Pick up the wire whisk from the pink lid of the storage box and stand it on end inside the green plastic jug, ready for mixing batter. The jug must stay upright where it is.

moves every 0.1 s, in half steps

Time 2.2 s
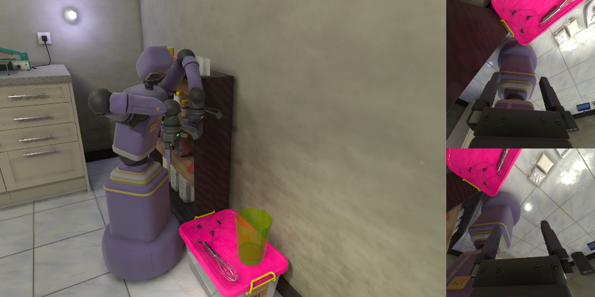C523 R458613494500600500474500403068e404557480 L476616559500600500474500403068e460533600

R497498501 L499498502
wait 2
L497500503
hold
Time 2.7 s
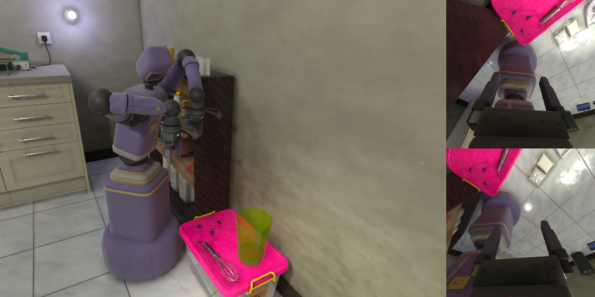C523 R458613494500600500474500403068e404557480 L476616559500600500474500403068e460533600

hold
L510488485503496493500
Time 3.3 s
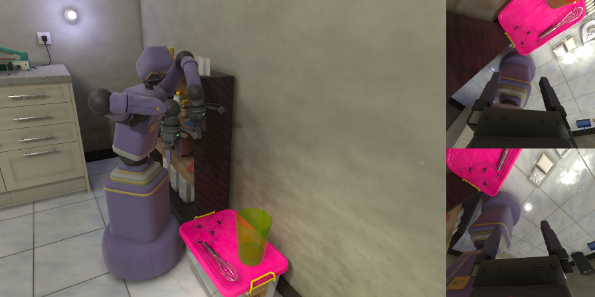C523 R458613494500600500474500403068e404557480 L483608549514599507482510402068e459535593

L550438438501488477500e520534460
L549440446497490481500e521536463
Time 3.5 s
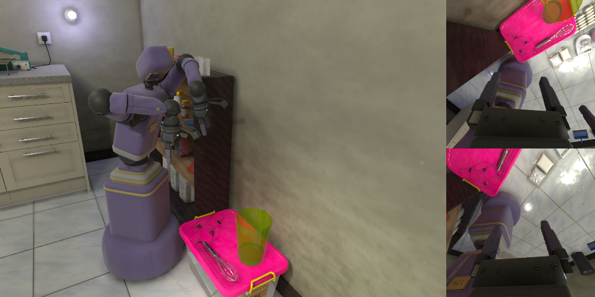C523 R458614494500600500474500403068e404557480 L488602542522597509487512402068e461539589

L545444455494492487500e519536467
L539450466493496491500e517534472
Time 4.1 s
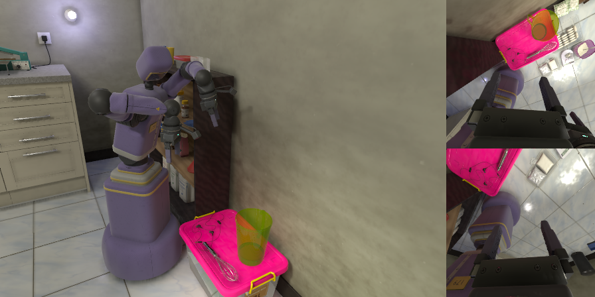C523 R458613494500600500474500403068e404557480 L498590533529595505492508401068e465545584

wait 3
L496498505
L495498507
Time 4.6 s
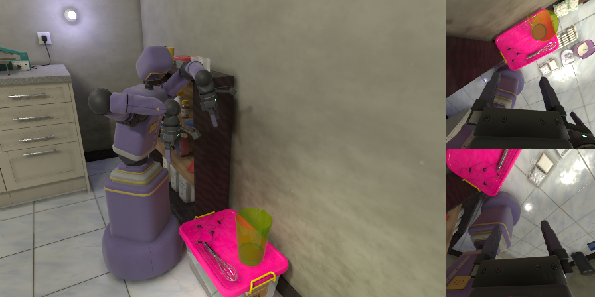C523 R458613494500600500474500403068e404557480 L498590533529595505492508401068e465545584

hold
hold
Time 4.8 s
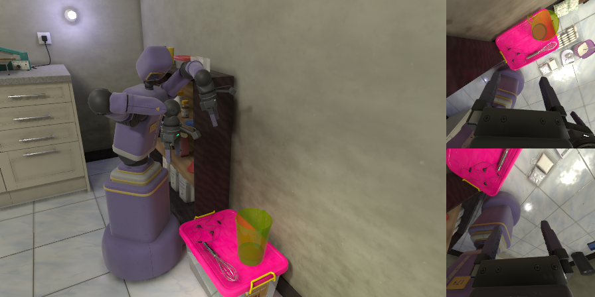C523 R458613494500600500474500403068e404557480 L498590533529595505492508401068e465545584

hold
Le510514495
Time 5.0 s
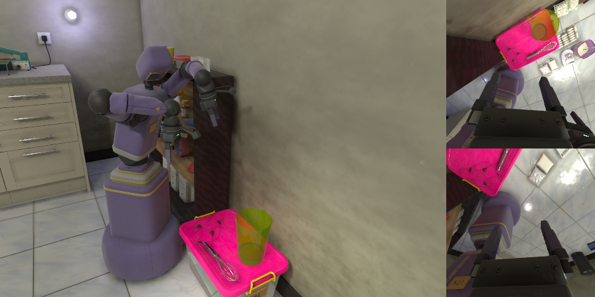C523 R458613494500600500474500403068e404557480 L498590533529595505492508401068e465545584

Le524526499
L499500504
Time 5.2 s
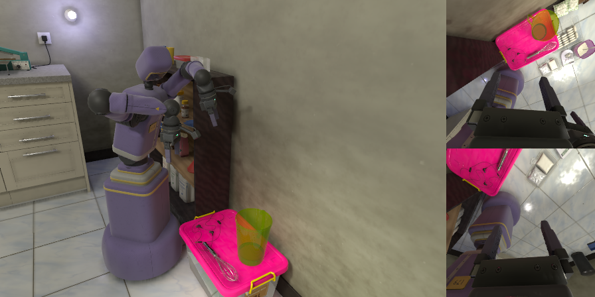C523 R458613494500600500474500403068e404557480 L497590533530595505492508401068e465545585

hold
hold
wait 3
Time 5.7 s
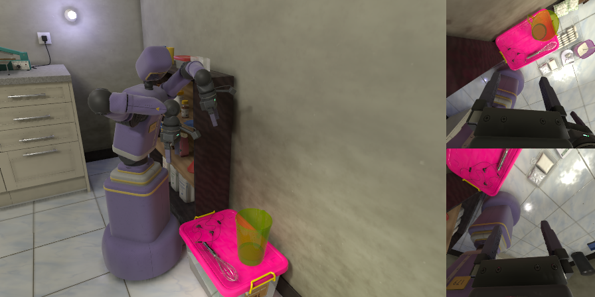C523 R458613494500600500474500403068e404557480 L497590533530595505492508401068e465545584

Le494500493
Le483492489
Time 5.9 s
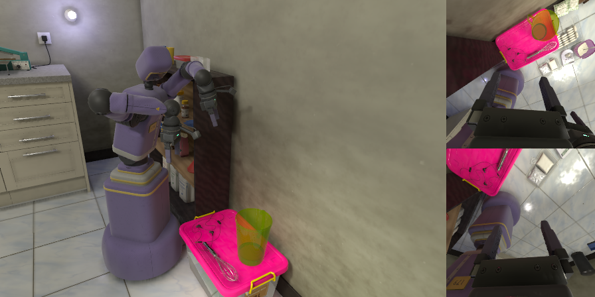C523 R458614494500600500474500403068e404557480 L498590533529595505492508401068e465545584

Le475488486
Le474492484
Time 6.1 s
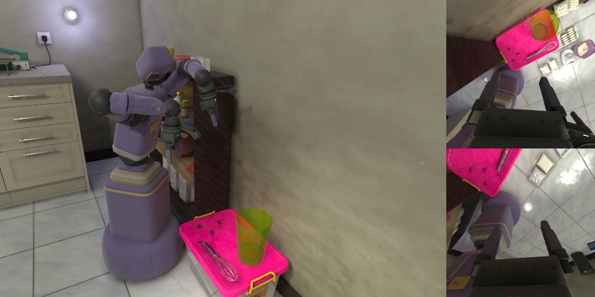C523 R458614494500600500474500403068e404557480 L498590533529595505492508401068e462543583

hold
Le493502491
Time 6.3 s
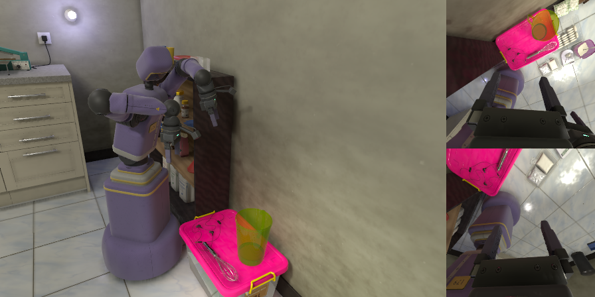C523 R458613494500600500474500403068e404557480 L497590533530595505492508401068e460542582

hold
hold
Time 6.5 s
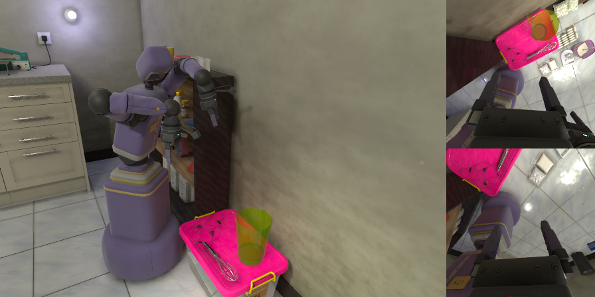C523 R458613494500600500474500403068e404557480 L498590533529595505492508401068e459541582

hold
hold
L496492499499502497500
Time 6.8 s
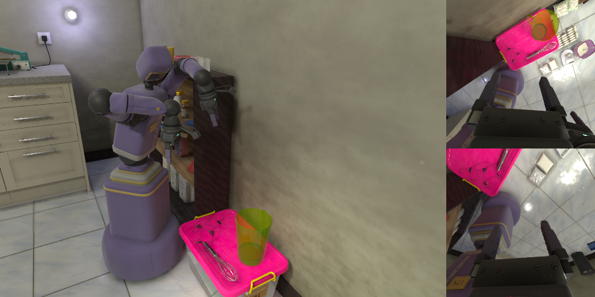C523 R458613494500600500474500403068e404557480 L498590533529595505492508401068e459541582

L496478488497508490500
L493458474494514483500e498504495
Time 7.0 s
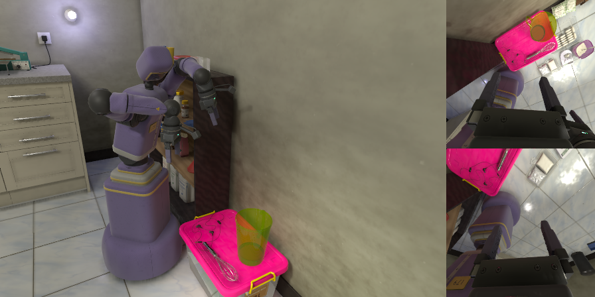C523 R458613494500600500474500403068e404557480 L497588531533594504490507401068e458541581

L487434461489520474500e497502497
L484412453483524467500e491496496
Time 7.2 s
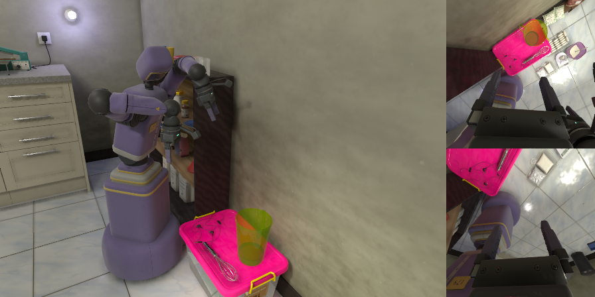C523 R458614494500600500474500403068e404557480 L496581527541591497483505402068e457540582

L479388449479524462500e487494495
L472366450472522457500e483492495
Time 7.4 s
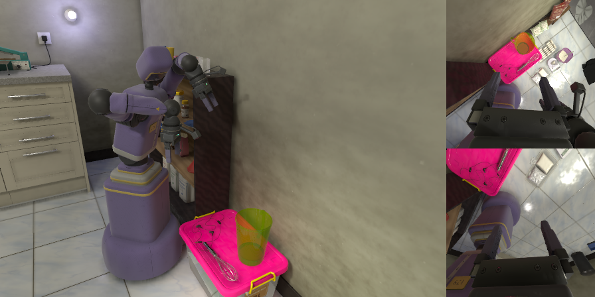C523 R458613494500600500474500403068e404557480 L494569521553584486474501403068e455539582

L467352459465518456500e480490496
L465342474461514457500e481490499
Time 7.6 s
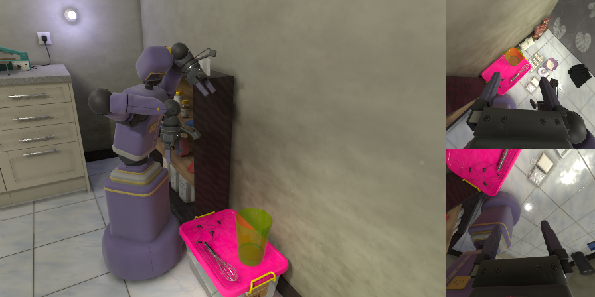C523 R458614494500600500474500403068e404557480 L491553516564572473467494406068e452538582

L465338491458508460500e480490501
L469344509456502465500e480490501
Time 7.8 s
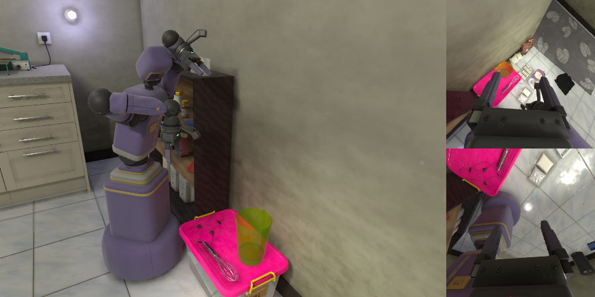C523 R458613494500600500474500403068e404557480 L487535514573556461462485409068e450536582

L473358526457498473500e481490503
L479378537460494480500e485490505
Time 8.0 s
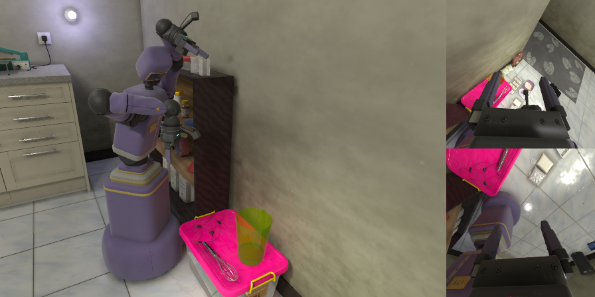C523 R458613494500600500474500403068e404557480 L484519516578542453460475412068e447534583

L486402542465492484500e488492504
L491424539472492489500e492496503
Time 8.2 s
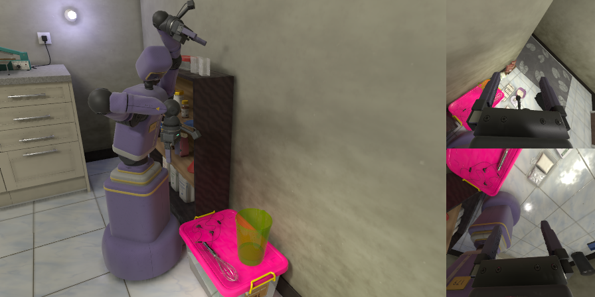C523 R458613494500600500474500403068e404557480 L482508521581531451461466414068e446533584

L493448534479494494500e494498500
L498468523486496497500e498500499
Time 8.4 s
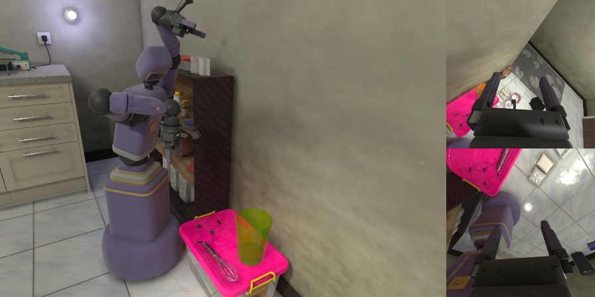C523 R458613494500600500474500403068e404557480 L481503524583525450462460417068e445533584

L499486513
hold
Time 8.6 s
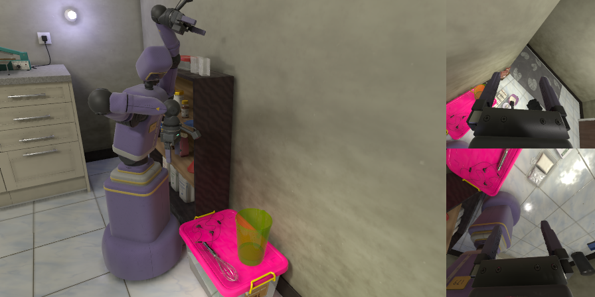C523 R458613494500600500474500403068e404557480 L482501525584524450463458417068e445532584

hold
hold
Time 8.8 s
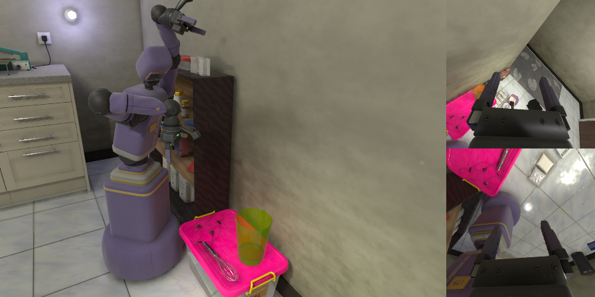C523 R458613494500600500474500403068e404557480 L482501525584524450463458417068e445532585

R496500499501502498500
R497506492501508498500
